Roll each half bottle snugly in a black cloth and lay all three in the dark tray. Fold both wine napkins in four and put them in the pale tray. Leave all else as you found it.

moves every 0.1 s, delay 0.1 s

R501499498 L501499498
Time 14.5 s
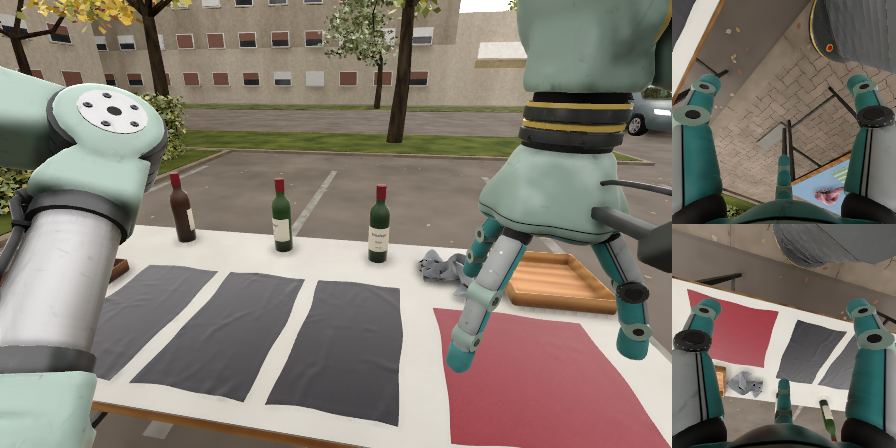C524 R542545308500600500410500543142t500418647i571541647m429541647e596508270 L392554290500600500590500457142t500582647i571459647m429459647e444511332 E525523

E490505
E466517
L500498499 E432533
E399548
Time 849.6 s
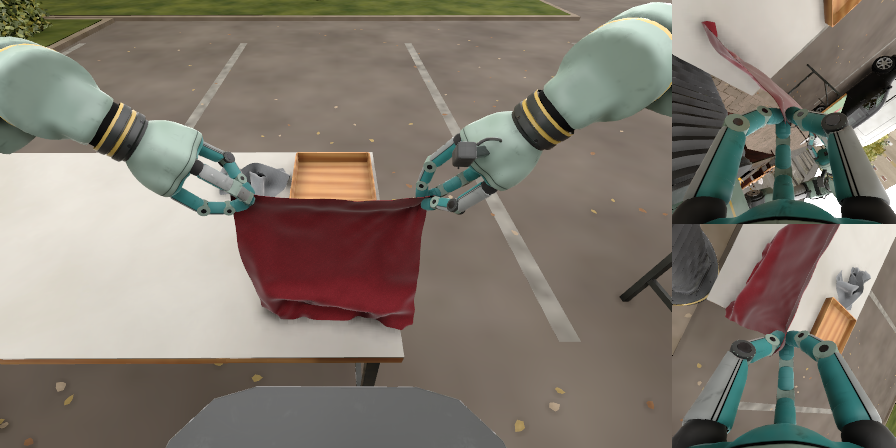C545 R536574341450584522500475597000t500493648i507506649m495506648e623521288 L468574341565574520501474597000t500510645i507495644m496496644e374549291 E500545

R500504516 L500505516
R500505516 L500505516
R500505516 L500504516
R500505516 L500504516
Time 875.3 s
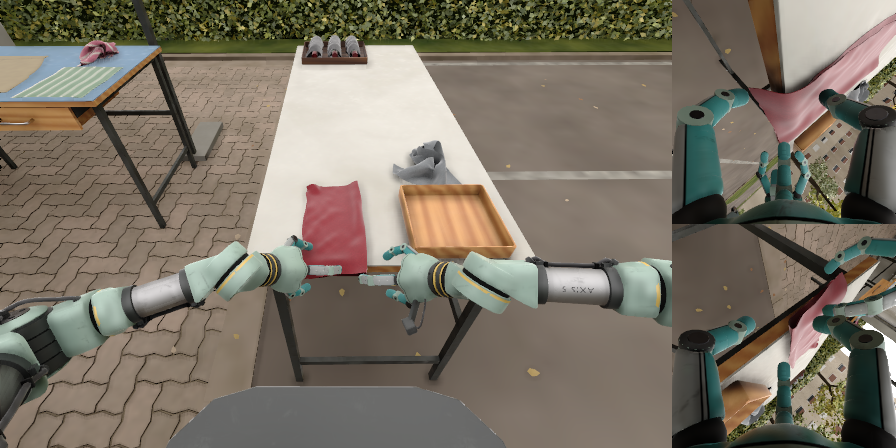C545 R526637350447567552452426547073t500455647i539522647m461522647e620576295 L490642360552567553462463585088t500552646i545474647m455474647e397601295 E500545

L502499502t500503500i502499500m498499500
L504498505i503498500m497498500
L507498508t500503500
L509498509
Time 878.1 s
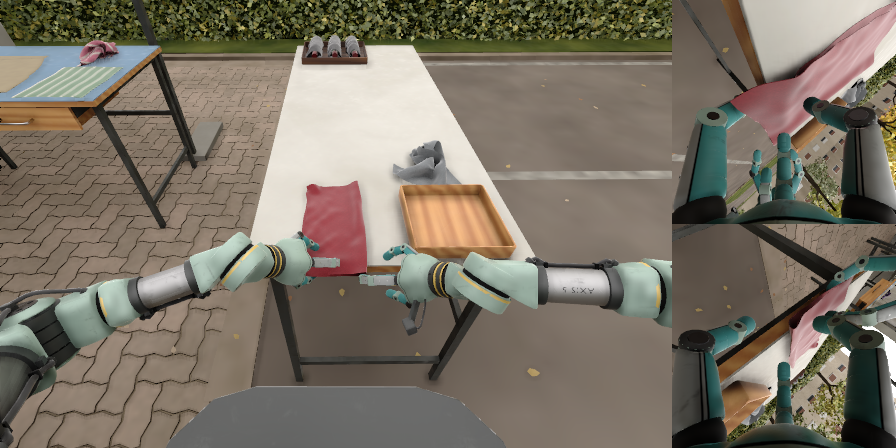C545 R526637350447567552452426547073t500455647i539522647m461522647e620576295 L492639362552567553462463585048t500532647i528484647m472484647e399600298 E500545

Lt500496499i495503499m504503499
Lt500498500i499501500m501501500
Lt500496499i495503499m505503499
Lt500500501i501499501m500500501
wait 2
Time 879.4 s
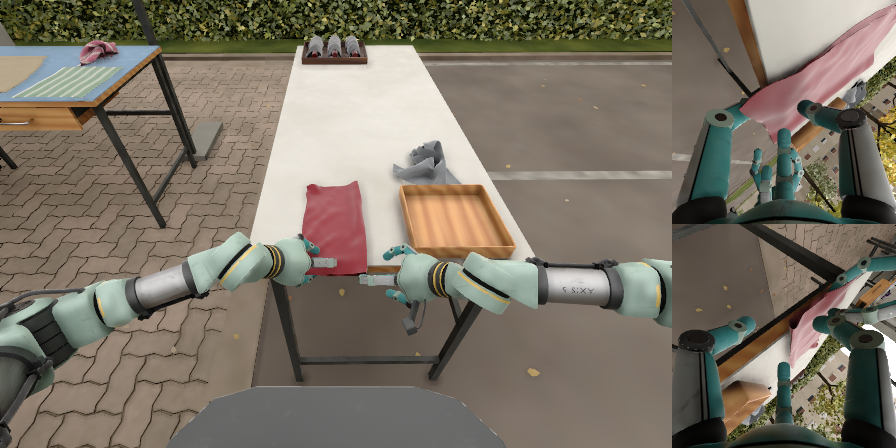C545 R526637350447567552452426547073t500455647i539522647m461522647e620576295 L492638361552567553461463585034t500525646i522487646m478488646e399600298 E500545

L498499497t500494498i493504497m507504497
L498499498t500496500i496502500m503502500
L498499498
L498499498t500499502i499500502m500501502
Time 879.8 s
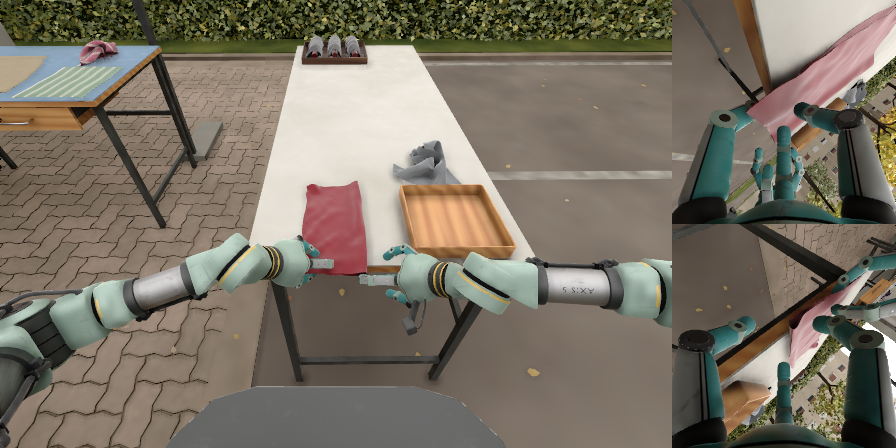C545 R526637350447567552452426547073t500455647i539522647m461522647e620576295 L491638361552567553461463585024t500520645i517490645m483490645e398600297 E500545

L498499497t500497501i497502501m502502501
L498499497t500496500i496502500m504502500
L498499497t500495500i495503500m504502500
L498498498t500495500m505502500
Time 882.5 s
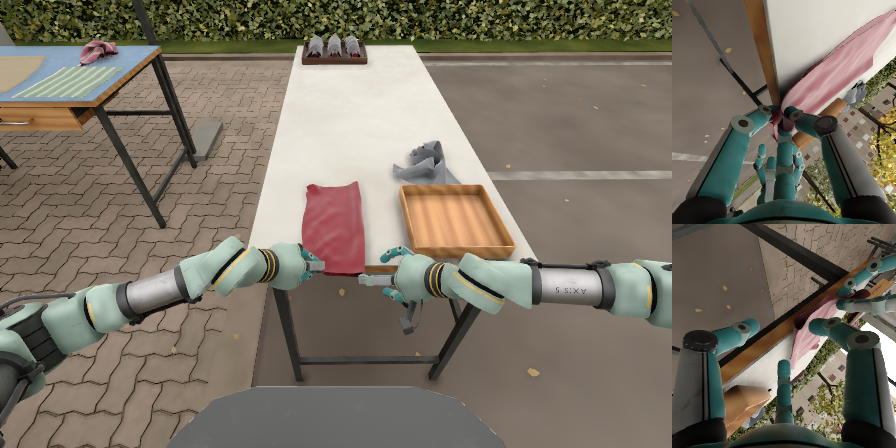C545 R524639352447567552452426547063t500460646i535520647m466520646e617578297 L490638359552567553461463585000t500508648i509495649m493498648e397600296 E500545

R485502512
R485502513m499500500
R484501513
R484500512
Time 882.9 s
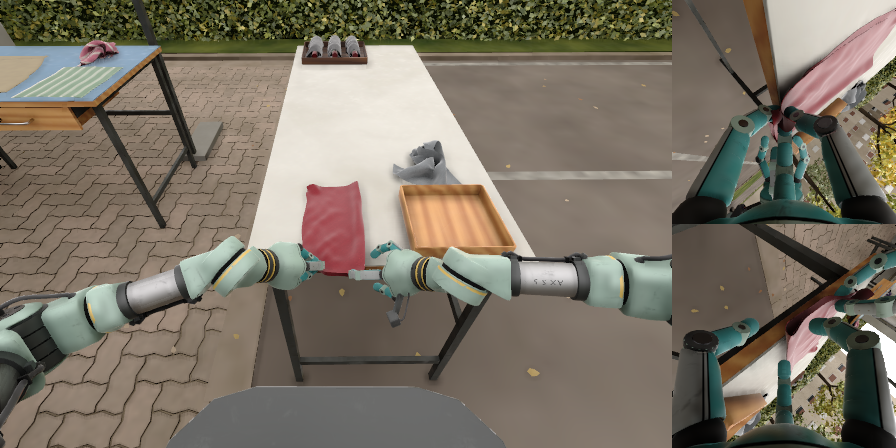C545 R519640356447567552452426547064t500460647i535520646m465520646e612579302 L490638359552567553461463585000t500508648i509495649m493498648e397600296 E500545

R484499512500500501500
R486498512
R488498510
R489498508
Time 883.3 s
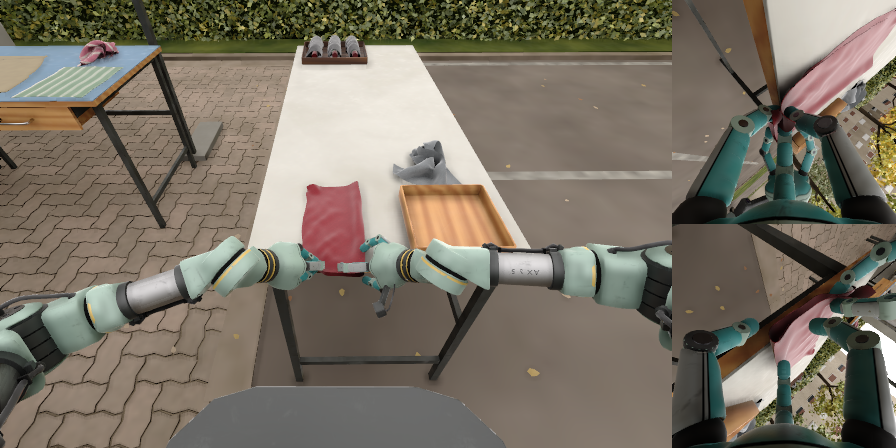C545 R513640361447567552453425547064t500460647i535520646m465520646e606580306 L490638359552567553461463585000t500508648i509495649m493498648e397600296 E500545

R492498506
R495498504
R498498501t500504499i495498499m505497499
R500498498t500503500i497499500m503499500
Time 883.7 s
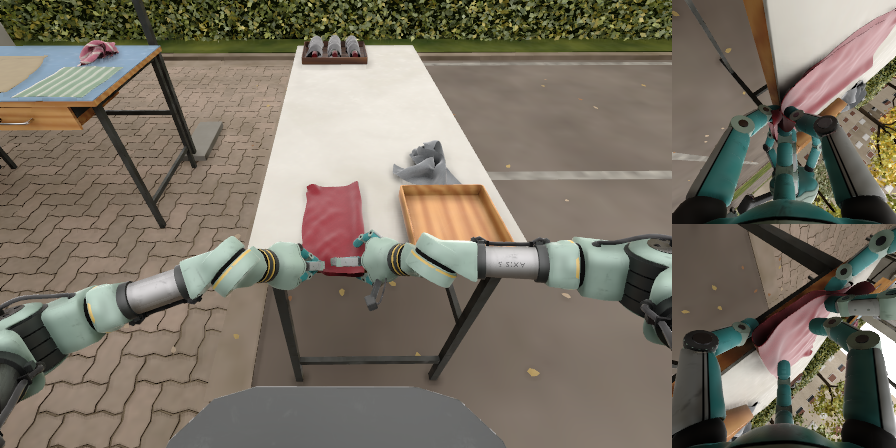C545 R510640363447567552453425547064t500460647i535520646m465520646e604580307 L490638359552567553461463585000t500508648i509495649m493498648e397600296 E500545

R501498497i497499500m503499500
R502497497t500506499i493496499m507496499
Rt500501500i500500501m500500501
R501497498t500504499i496497499m504497499
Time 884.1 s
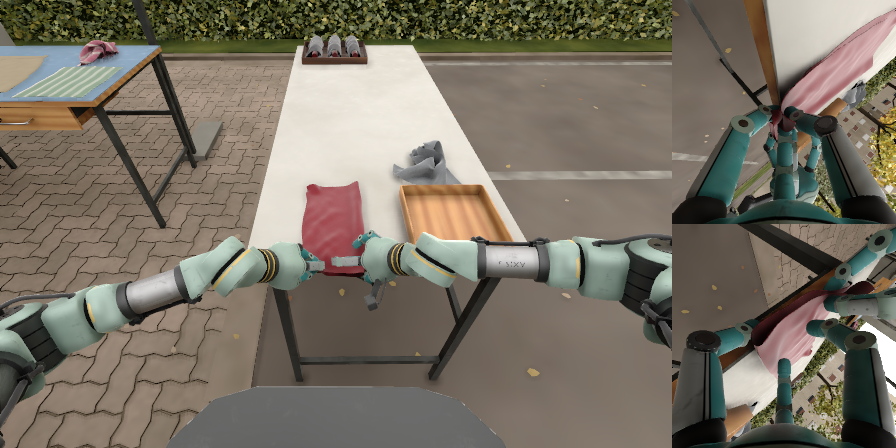C545 R511639363447567552453425547052t500465646i529517646m471517646e605580307 L490638359552567553461463585000t500508648i509495649m493498648e397600296 E500545

R501497497t500502501i499499501m501499501
R502497497t500501500i498498500m502498500
Rt500505499i493496498m507496498
R501498498t500502500i499500500m501500500
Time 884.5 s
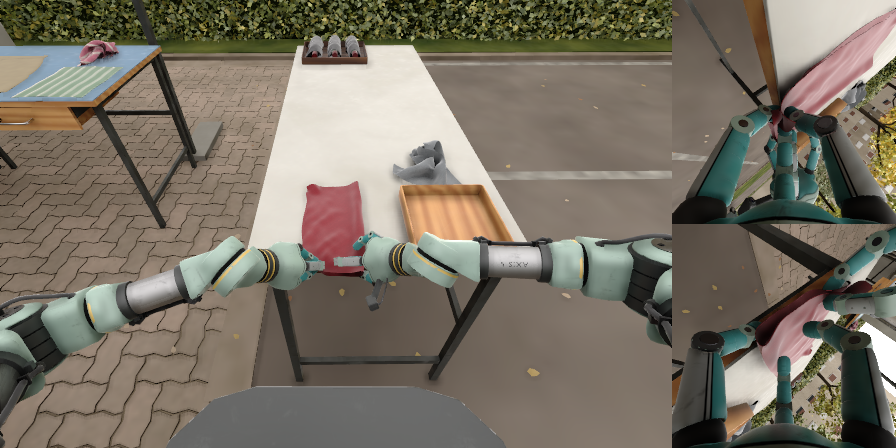C545 R511639362447567552453425547048t500467646i528516646m472516646e605579307 L490638359552567553461463585000t500508648i509495649m493498648e397600296 E500545

R500498498t500504499i496498499m504498499
R500498498t500501501i500500501m500500501
Rt500501500i498499500m502499500
Rt500505499i493496498m507496498
Rt500501500i499500500m501500500
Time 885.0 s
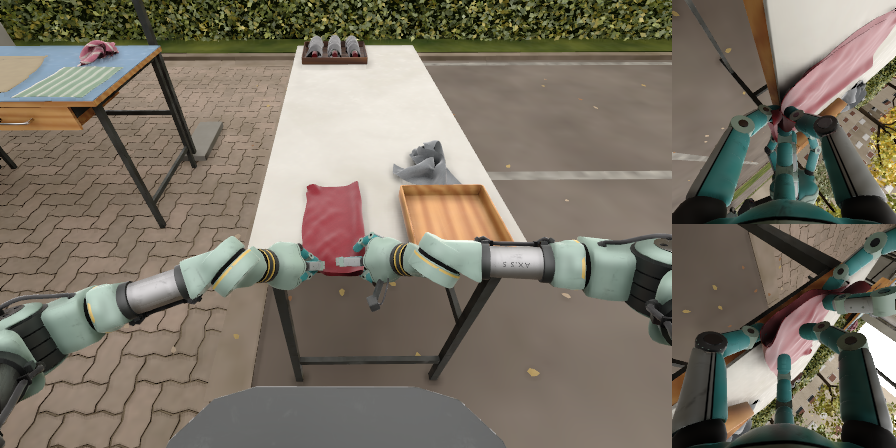C545 R511639362447567552453425547040t500471646i524514646m476514646e606579306 L490638359552567553461463585000t500508648i509495649m493498648e397600296 E500545

Rt500504499i495497499m505497499
Rt500498501i504502502m496502502
Rt500501501i502501501m498501501
R500499498500500499500t500501500i499499500m501499500
R501499497t500502501i498499501m501499501
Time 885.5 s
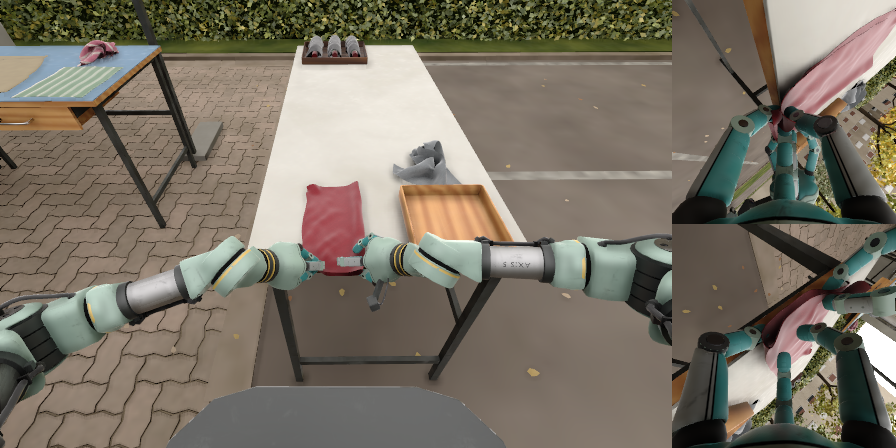C545 R511639362447567552453425547037t500473646i523513646m478513646e606579306 L490638359552567553461463585000t500508648i509495649m493498648e397600296 E500545

Rt500501500i498499500m502499500
R501499497t500506498i493496497m507496497
Rt500501500i499500500m501500500
R500499497t500504499i496497499m504498499
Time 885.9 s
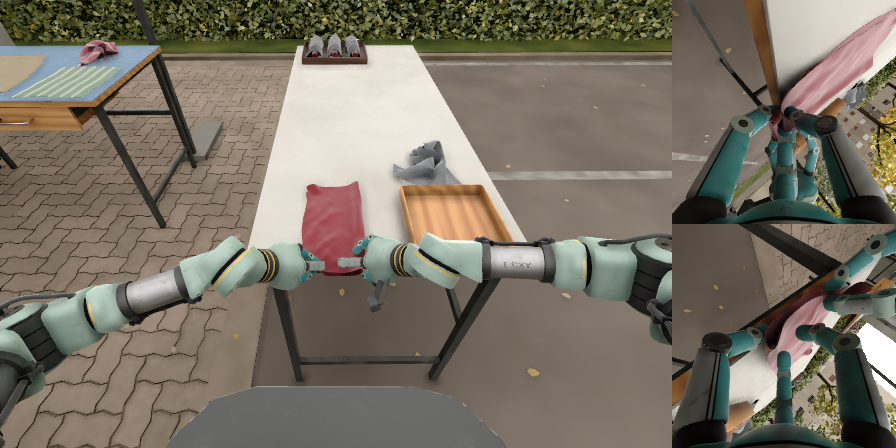C545 R512639362447567552452426547027t500477645i518510645m482510645e606579306 L490638359552567553461463585000t500508648i509495649m493498648e397600296 E500545

Rt500500501i501500502m499500502
R500498497t500503501i498499501m502499501
Rt500503501i498499501m502499501
R501498497t500504500i496498500m503498500
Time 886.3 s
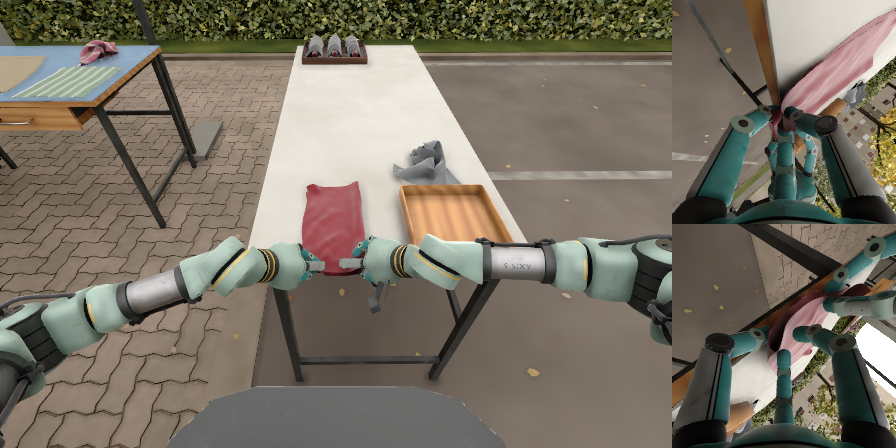C545 R512639361447567552452426547025t500479646i517510646m483510646e606579306 L490638359552567553461463585000t500508648i509495649m493498648e397600296 E500545

Rt500505500i496498500m504498500
R502499497t500505500i496498500m504498500
Rt500504500i496498500m504498500
R502499497t500501499i498499499m502499499
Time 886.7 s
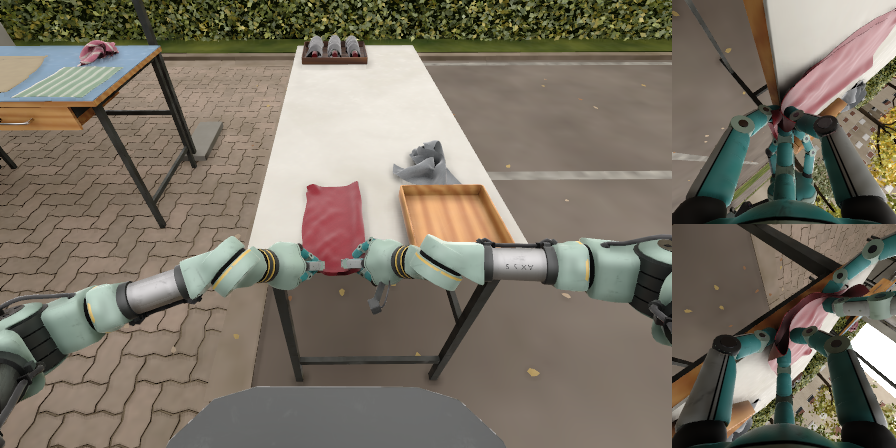C545 R512639360447567552452426547015t500485646i513508646m487508646e607579306 L490638359552567553461463585000t500508648i509495649m493498648e397600296 E500545

Rt500506497i492495496m508495496
R502499497t500511495i487492492m513492492
Rt500512494i485492491m514491491
R502499498t500509496i489493493m510494494
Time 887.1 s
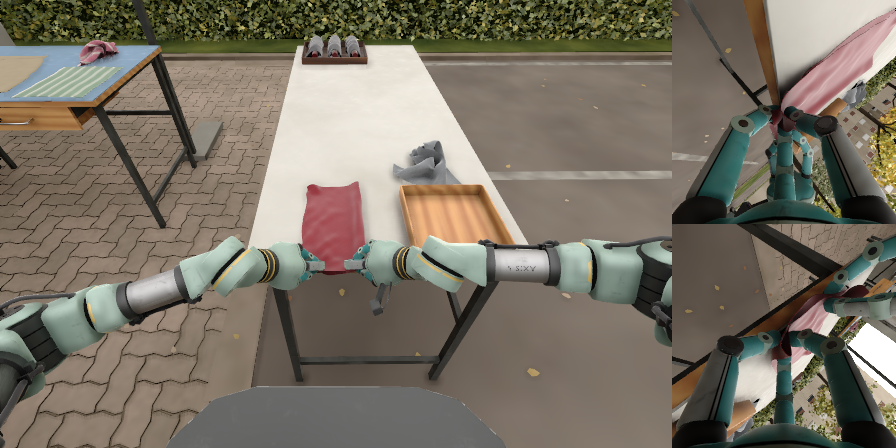C545 R513639360447567552452426547001t500489644i506505643m494505643e607579305 L490638359552567553461463585000t500508648i509495649m493498648e397600296 E500545

R501498498
hold
Rt500509496m509493494
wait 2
Ri490492493
Rt500509495m510493493
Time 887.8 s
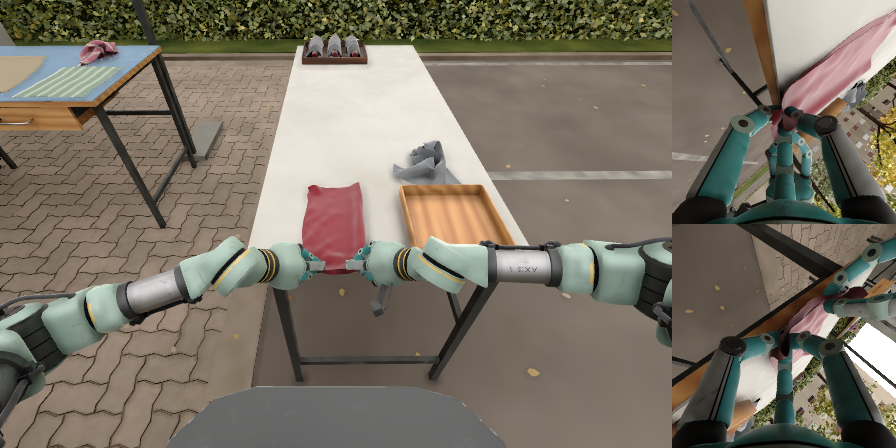C545 R513639360447567552452426547000t500490645i505505643m495504644e607579305 L490638359552567553461463585000t500508648i509495649m493498648e397600296 E500545

hold
hold
hold
hold
hold
hold
hold
hold
Rm510493494
hold
hold
hold
Rt500510495
hold
hold
hold
Rm510493493
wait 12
R500497499499501501500 L499497499500500499500
R500495499498502502500 L499495499499499498500
R500492499498503503500 L500493499498498497500
R500490500497504504500 L500491499497496496500e499497502
R500488500496505505500 L500489500497495494500
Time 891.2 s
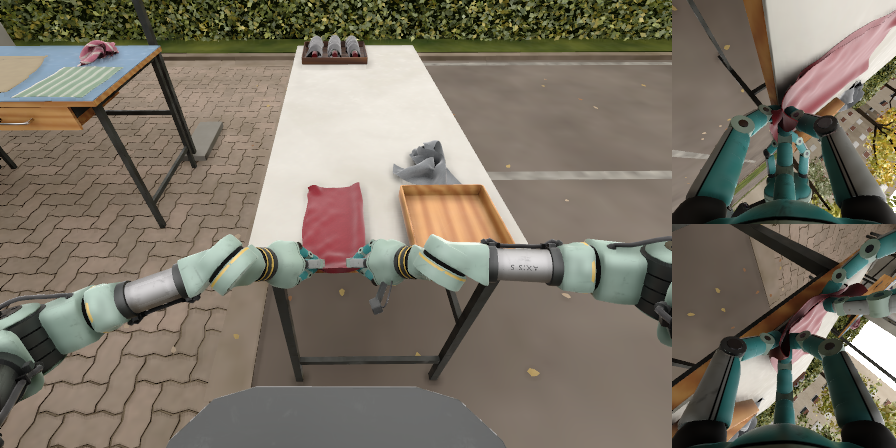C545 R513637360447567552456426550000t500490645i505505643m495504644e608579305 L490637359553567553458467584000t500508648i509495649m493498648e396600296 E500545

R500486500495506506500 L500486501496495493500
R500485500495506507500 L500485501495495493500
R500484501495506507500 L500483501495494493500
R500484502495506507500 L500484501495494493500
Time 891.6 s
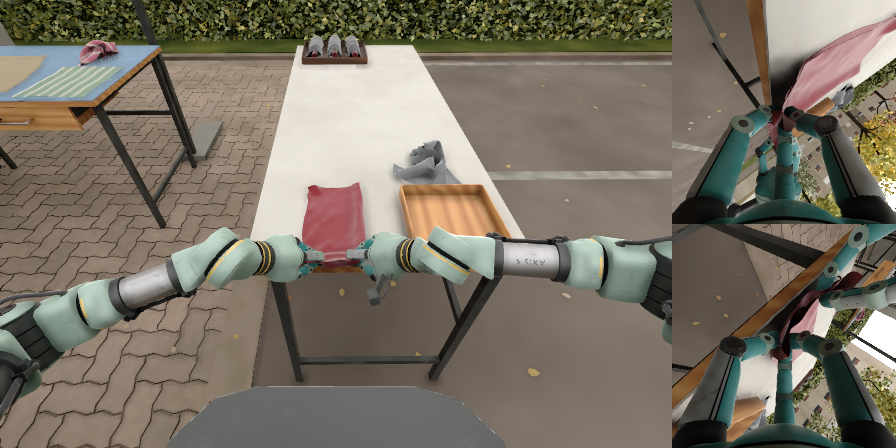C545 R513632360445566552466426558000t500490645i505505643m495504644e609578304 L490632360555565552450476583000t500508648i509495649m494498648e396599296 E500545

R500483502495506507500 L500484502495494493500
R500483502494506507500 L500484503494494493500
R500483503494506507500 L500483504494493493500
R500483504494506507500 L500483504494494493500
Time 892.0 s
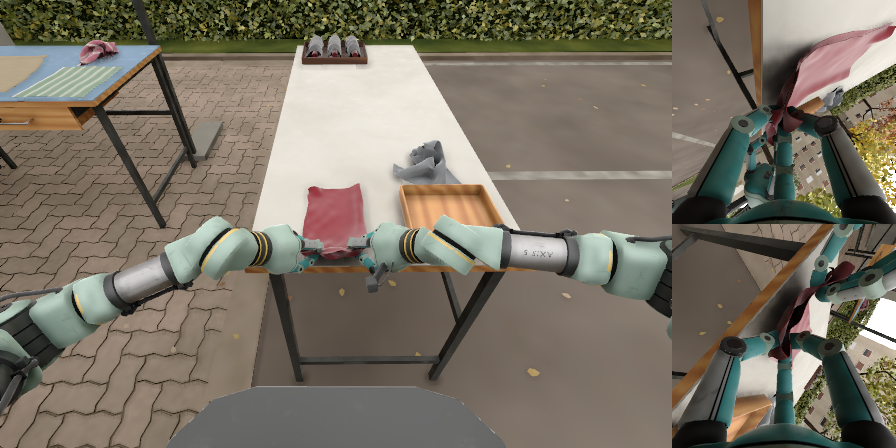C545 R513626362443564551478428566000t500490645i505505643m495504644e610576304 L490626361556564552441486580000t500508648i509495649m494497648e396598296 E500545

R500483504494506507500 L500482504495494493500
R500482505494507507500 L500482505495494493500
R500482505495507506500 L500482505494494493500
R500482505495506506500 L500482505494494493500
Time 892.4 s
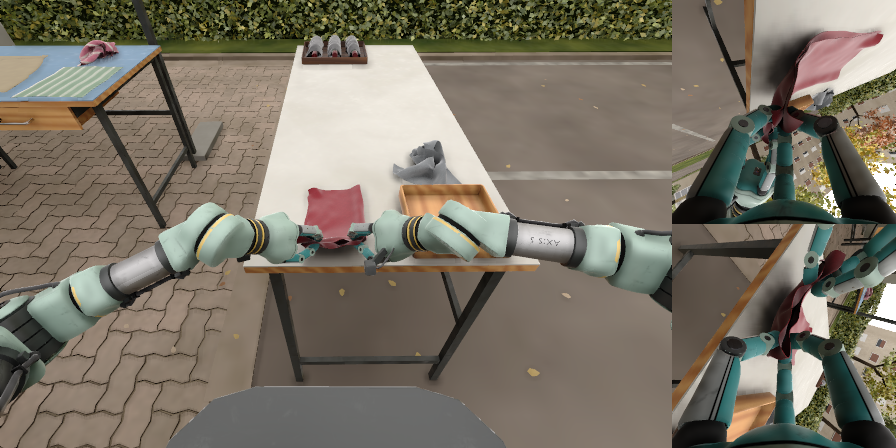C545 R513620364442563552490432572000t500490645i505505643m494504644e611575304 L490620363558563552435497576000t500508648i509495649m494497648e396598297 E500545

R500482505494506506500 L500481505494494494500e503493507
R500481505494505505500 L500481505495495495500e503490509
R500479505494503504500 L500479506495496497500
R499478506495501502500 L500479506494498498500
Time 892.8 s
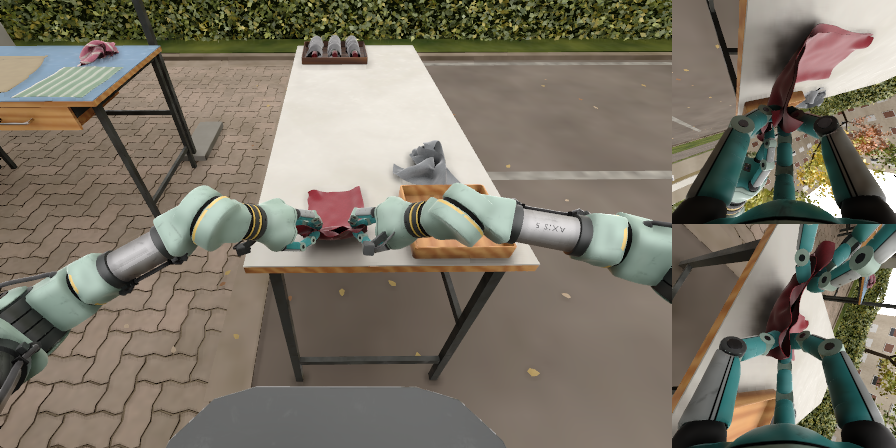C545 R513614366441563550499437578000t500490645i505505643m494504644e611572305 L490614365559563552430507571000t500508648i509495649m494497648e397594300 E500545

R499478507495500501500 L500477507494499499500
R499477507494500500500 L500477507494500500500
R500476507494500500500 L500476508495500500500
R500475508494500500500 L500475508495501500500
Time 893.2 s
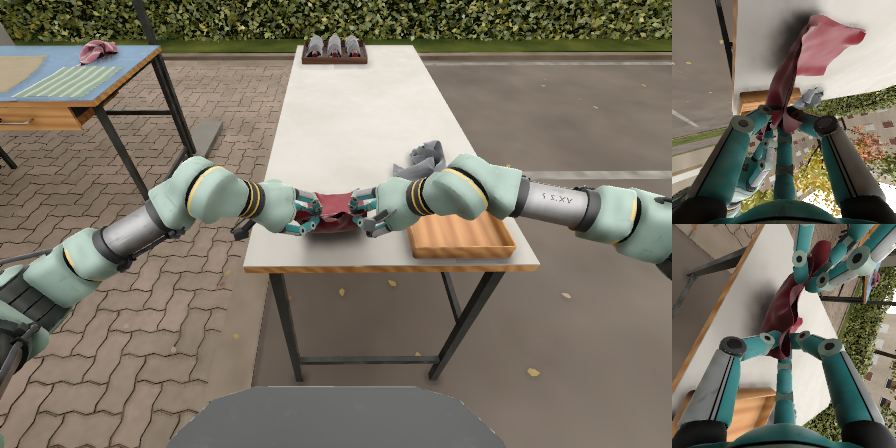C545 R513606369441566546499443582000t500490645i505505643m494504644e609564308 L490606368559566547429513570000t500508648i509495649m494497648e399588304 E500545

R500475508495500500500 L500475508494500500500
R499475509495500500500 L500474508494500500500
R500475509494500499500 L500474509494500500500
R499474509494500500500 L499474509495500500500
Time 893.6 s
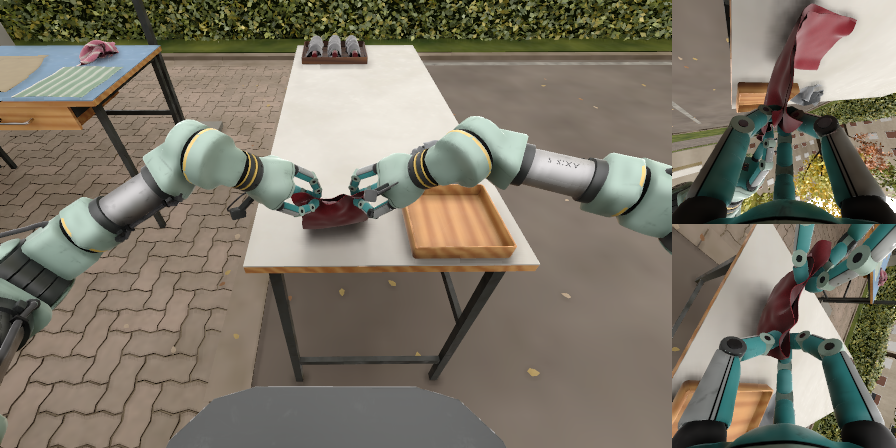C545 R513597372441569541499449586000t500490645i505505643m494504644e607558310 L490597372559569542430518569000t500508648i509495649m494497648e401581309 E500545

R500474508494500500500 L500474509495500500500
R500474508495500500500 L500474508494500500500
R500474508495500500500 L500474508494500500500
R500475508495500500500 L500475507495500500500
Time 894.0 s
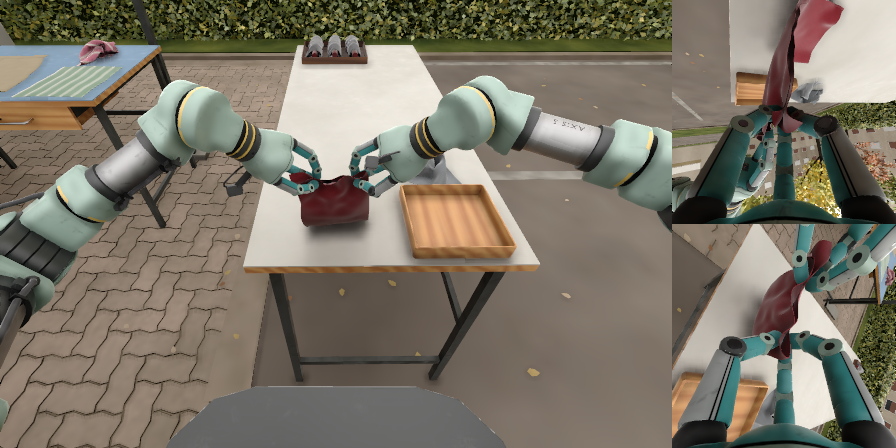C545 R513588376441572536499455589000t500490645i505505643m494504644e604551312 L490588375559572537430523567000t500508648i509495649m494497648e404573313 E500545

R500475508495500500500 L500475507495500500500
R499475508495500499500 L500475508495500500500
R499475508495500499500 L499475509495500500500
R499475508495500500500 L500475509496500500500
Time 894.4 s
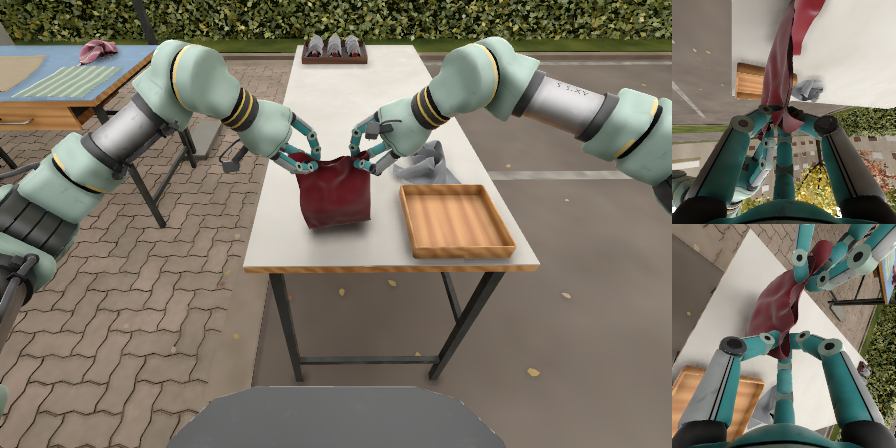C545 R513580379441575531499461592000t500490645i505505643m494504644e600545314 L490580378559574532430527566000t500508648i509495649m494497648e407565317 E500545

R500476508495500500500 L500475508496500500500
R500475508496500500500 L500475507496500500500
R500476507496500500500 L500475506495500500500
R500475505496501500500 L499475506495500500500
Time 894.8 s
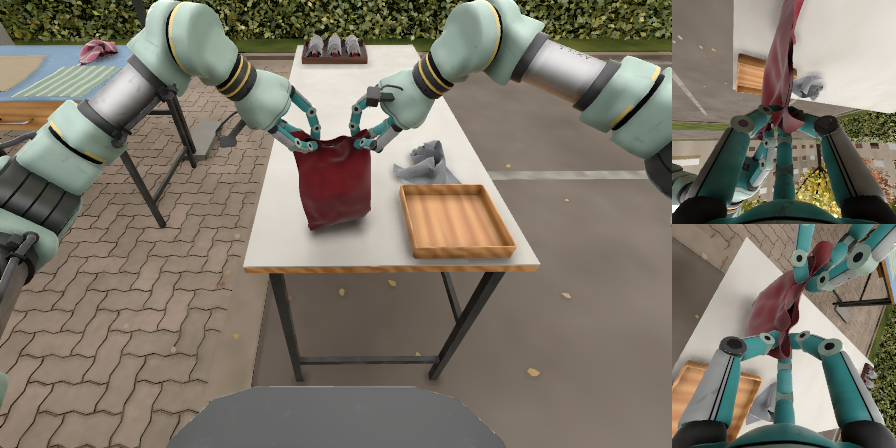C545 R513571382441576527499466594000t500490645i505505643m494504644e595540316 L490571381559576528430531564000t500508648i509495649m494497648e411557319 E500545

R500475503495500500500 L500475504496500500500
R500474501496500500500 L500475502497500500500
R500475500497500500500 L500475500497500500500
R499475499 L500474499
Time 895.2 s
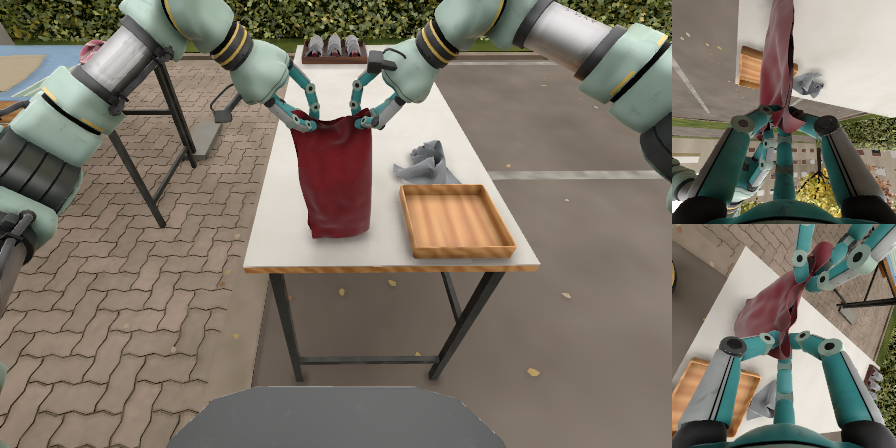C545 R513563383441578523499472596000t500490645i505505643m494504644e591534317 L490563383559577524430534562000t500508648i509495649m494497648e414549321 E500545

R500475499498500500500 L500474498498500500500
R500477499 L500477498
R500480499498500500500 L500480498498500500500
R500485498 L500485499
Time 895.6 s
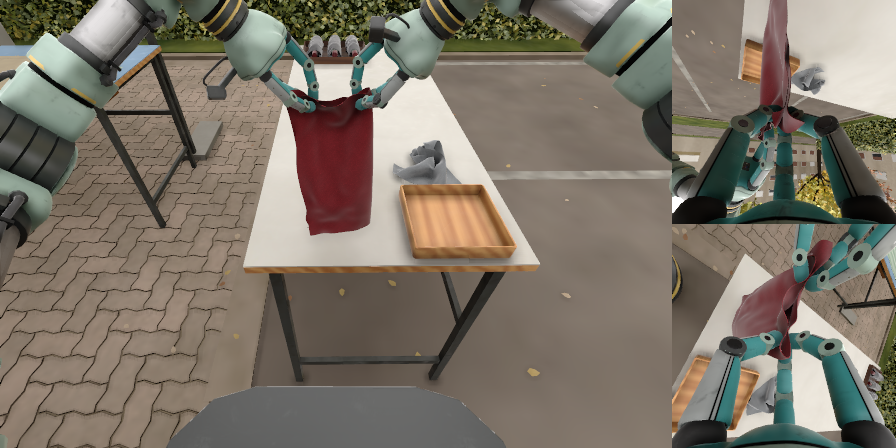C545 R513555384441578521499474596000t500490645i505505643m494504644e588529317 L490555383559578522430536562000t500508648i509495649m494497648e417543321 E500545

R499489498 L500488499
R500493498
hold
L500498498
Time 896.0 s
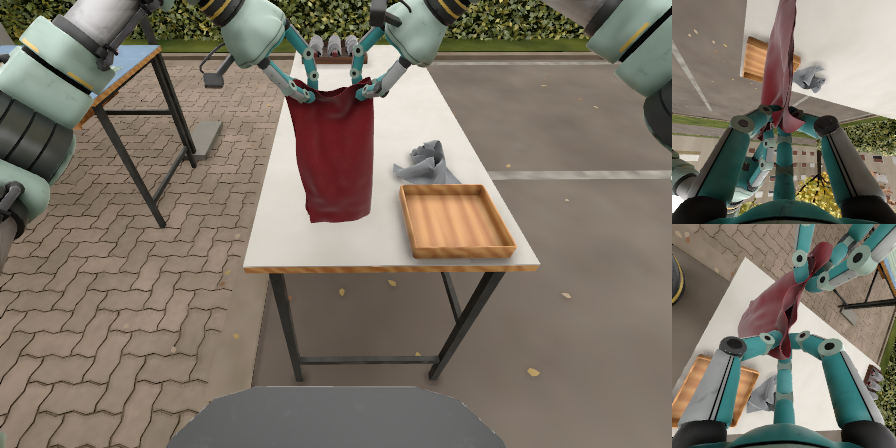C545 R513552383441578520499474597000t500490645i505505643m494504644e587527317 L490552383559578521430536562000t500508648i509495649m494497648e418541321 E500545

hold
hold
hold
hold
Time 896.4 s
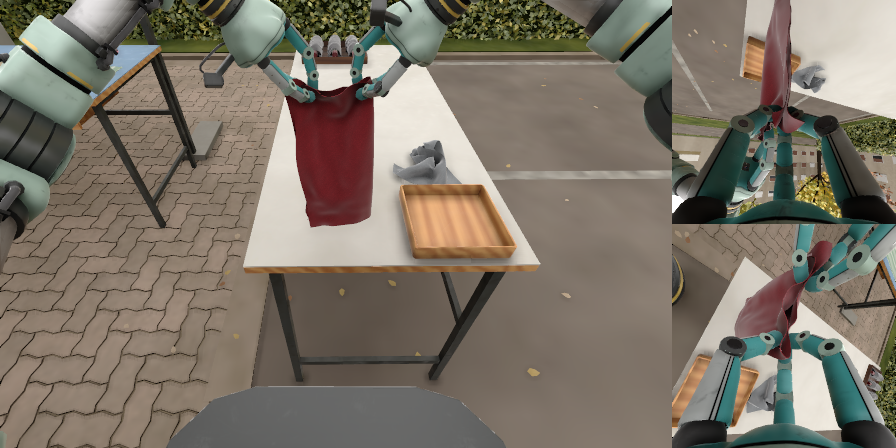C545 R513552383441578520499474597000t500490645i505505643m494504644e587527317 L490552383559578521430536562000t500508648i509495649m494497648e418541321 E500545

hold
hold
hold
hold
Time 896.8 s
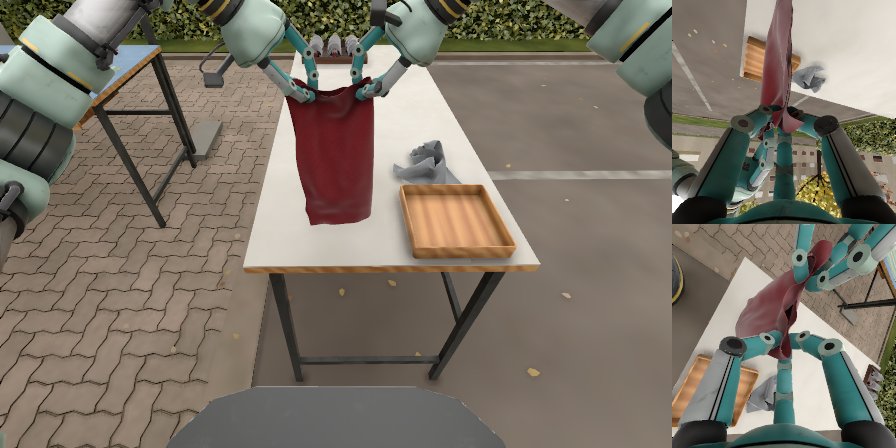C545 R513552383441578520499474597000t500490645i505505643m494504644e587527317 L490552383559578521430536562000t500508648i509495649m494497648e418541321 E500545

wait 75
R500499496 L500499496
R500499493 L500499493
R500499490 L500498490
R500498487 L501498487
R501498483 L501498484
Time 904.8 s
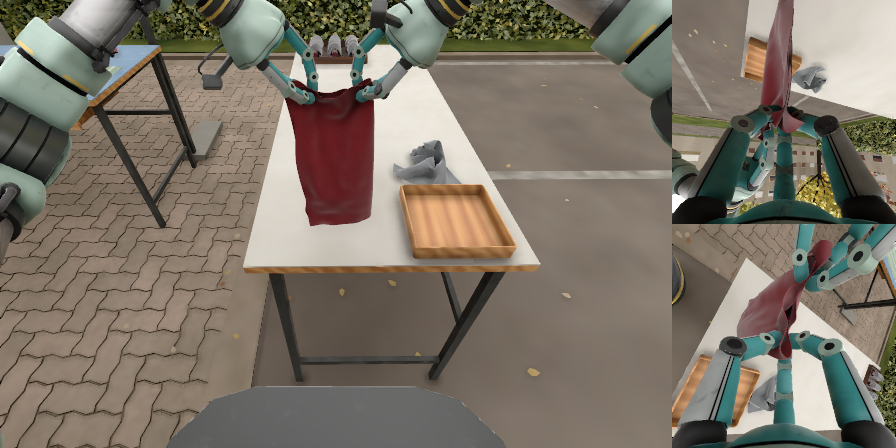C545 R513552381441578520499474597000t500490645i505505643m494504644e589527316 L490552380559578521430536561000t500508648i509495649m494497648e416541321 E500545

R501498480 L500499481
R501499477 L500498477
R501499475 L501498474
R501499473 L501498473
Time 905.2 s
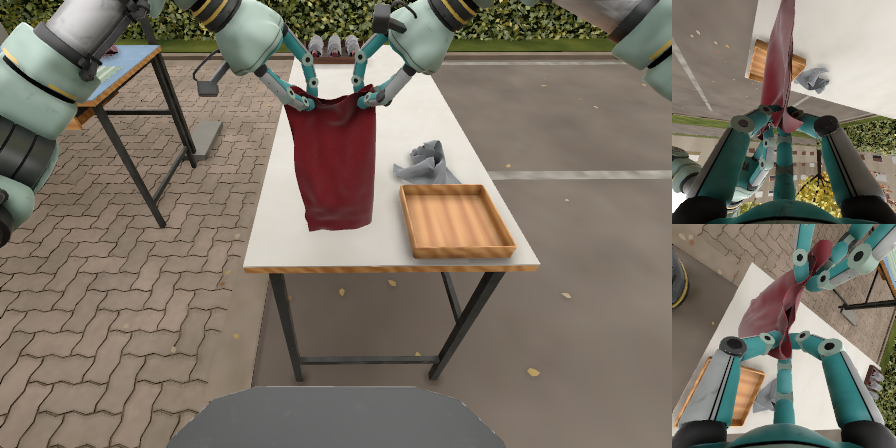C545 R513552374441578521499474597000t500490645i505505643m494504644e595528313 L490551373559578522430536561000t500508648i509495649m494497648e412543319 E500545

R501498473 L500499473
R501498473 L500499473
R501498473 L500498473
R501499472 L501498473499500500500
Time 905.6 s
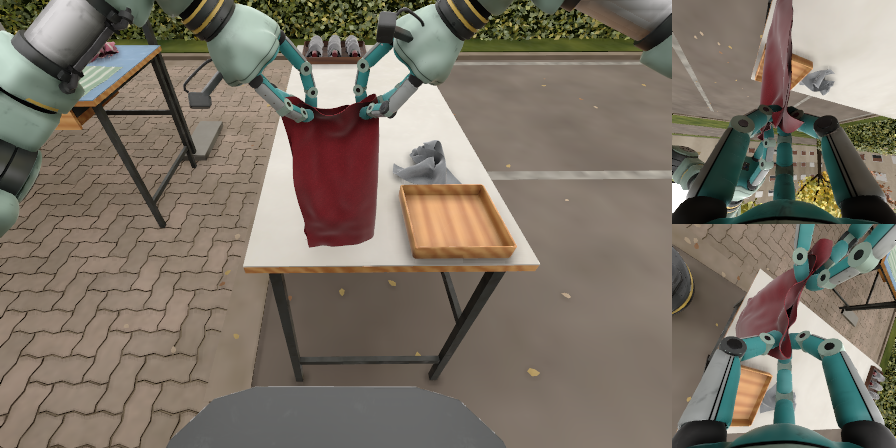C545 R513552364441578521499474597000t500490645i505505643m494504644e601528310 L490551364559578522430536561000t500508648i509495649m494497648e407545318 E500545

R501499472499500500500 L501498474
R501499473 L501499473
R500498473 L500499473
R500498473 L500498473500500500500
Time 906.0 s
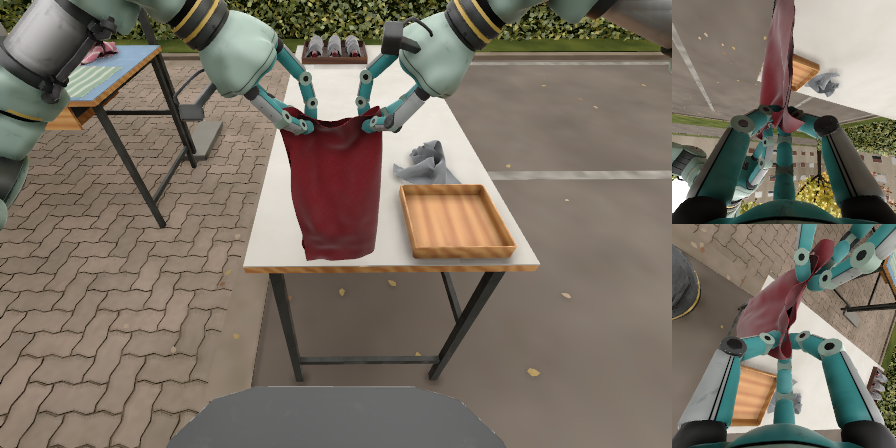C545 R513552355441578520500475597000t500490645i505505643m494504644e605528308 L490551354559578521430536561000t500508648i509495649m494497648e404546316 E500545

R501498473 L500498473
R501499473 L501498473
R501499473 L501498474
R501499475 L501498476
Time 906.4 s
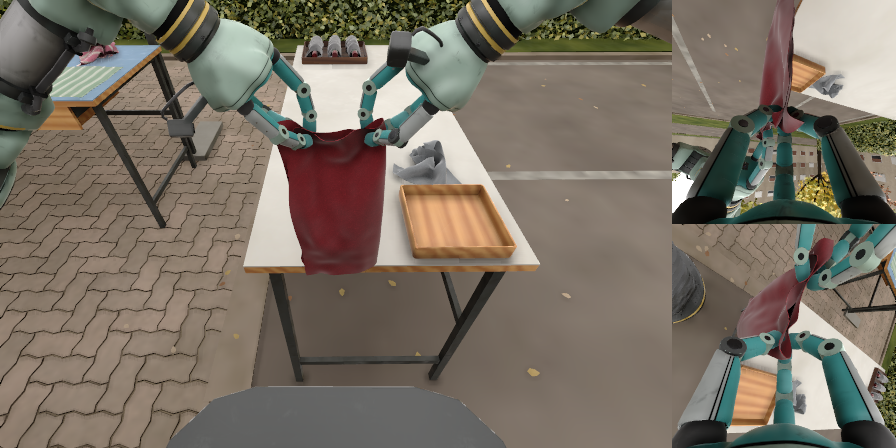C545 R514552345441578520500474597000t500490645i505505643m494504644e609528305 L490551345559578522429536561000t500508648i509495649m494497648e402546315 E500545

R501499478 L500499478
R500499482 L500499481
R500499484 L500499484
R500499488 L500498488
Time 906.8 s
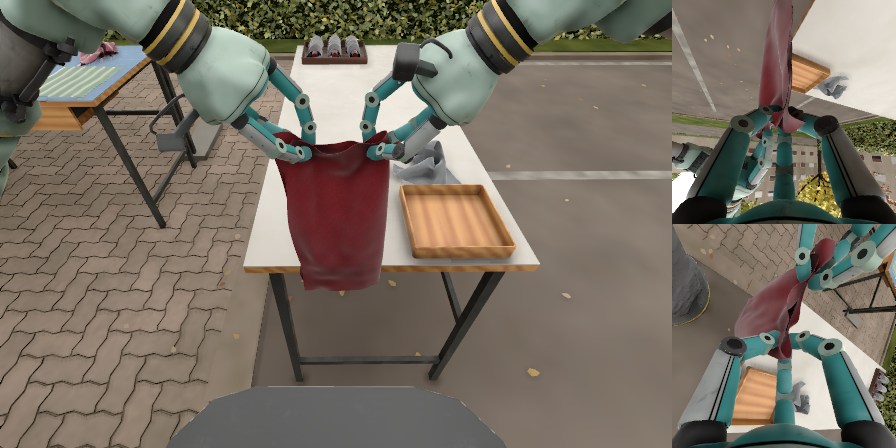C545 R514552339441578520500475597000t500490645i505505643m494504644e611527303 L490551338559578522430536561000t500508648i509495649m494497648e401546314 E500545

R500499491 L500499491
R500498494 L500499494
hold
hold
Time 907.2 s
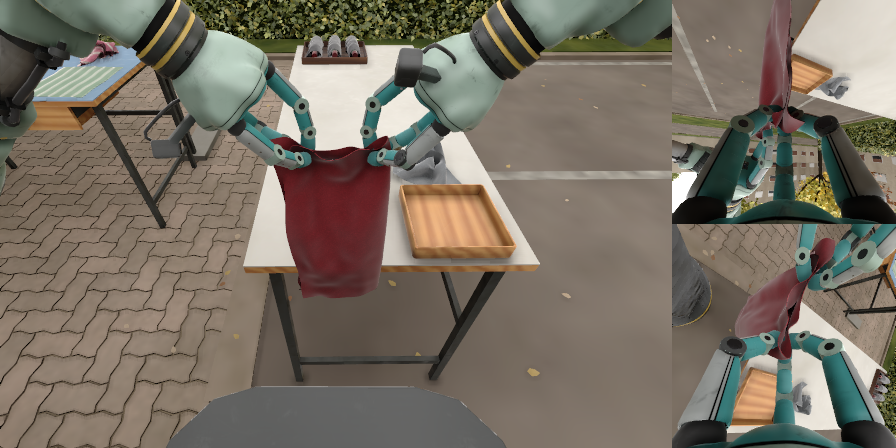C545 R514552336441578520500475597000t500490645i505505643m494504644e612527302 L490551336559578521430536561000t500508648i509495649m494497648e400546314 E500545

hold
R500499499
B501499500
B503493500
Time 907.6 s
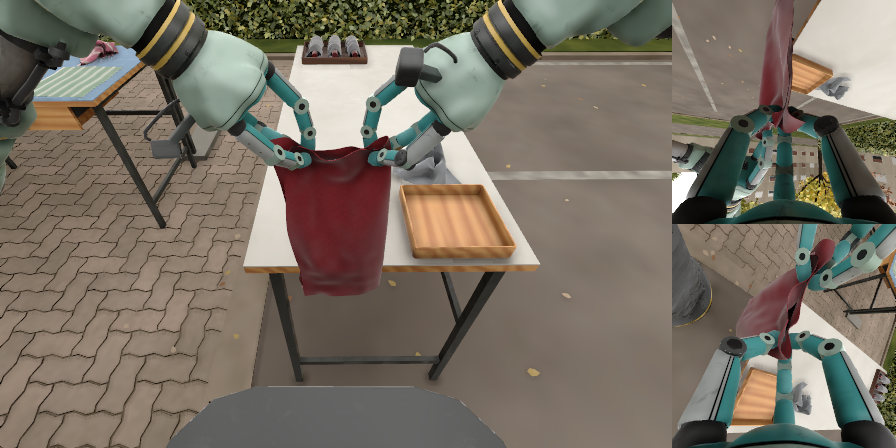C545 R514552336441578520499475597000t500490645i505505643m494504644e612527303 L490551336559578521430536561000t500508648i509495649m494497648e400546314 E500545

B508484500
B513474501
B518465501
B522456501
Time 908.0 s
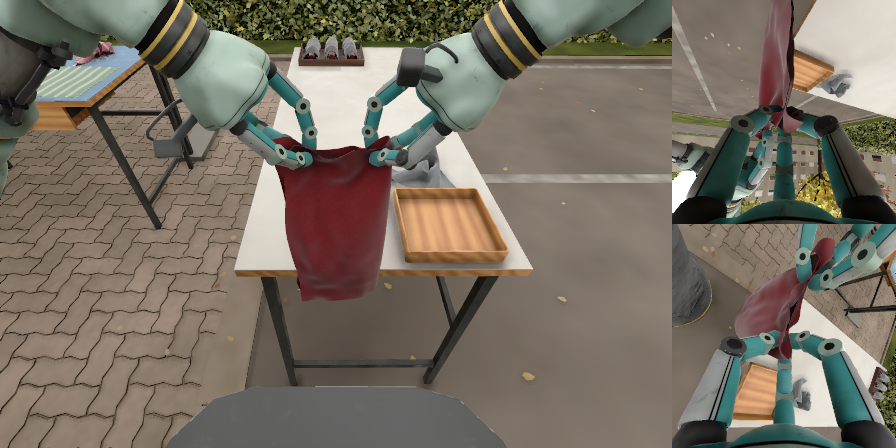C545 R515552337441579520499475597000t500490645i505505643m494504644e614528303 L491551337559578521430537561000t500508648i509495649m494497648e403546316 E500545

B526450501
B528445501
B530442501
B530440501
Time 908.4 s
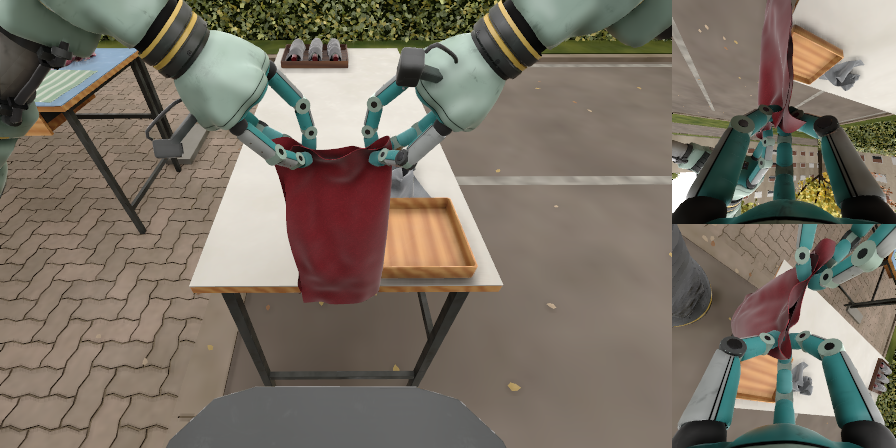C545 R514552337441578520499475597000t500490645i505505643m494504644e612527303 L490551336559578521430536561000t500508648i509495649m494497648e401546314 E500545

B530440501
B529443501
B527447501
B524452501
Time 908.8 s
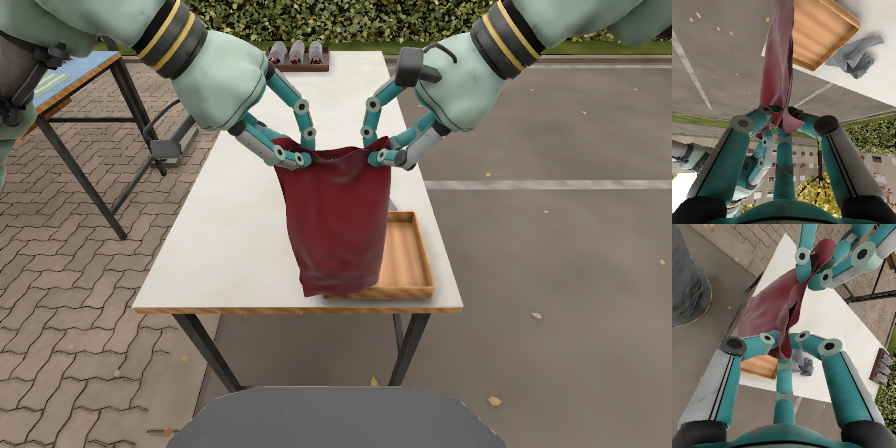C545 R514552336441578520500475597000t500490645i505505643m494504644e611527302 L490551336559578521429536561000t500508648i509495649m494497648e399546314 E500545

B521459501
B517468501
B512477500
B506487500
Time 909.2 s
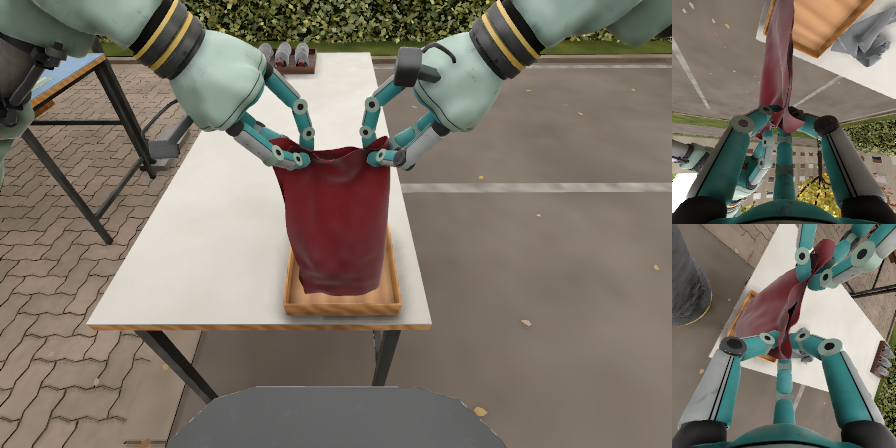C545 R513552336441578520499475597000t500490645i505505643m494504644e610527302 L490551336559578521429536561000t500508648i509495649m494497648e398546313 E500545

hold
hold
hold
hold
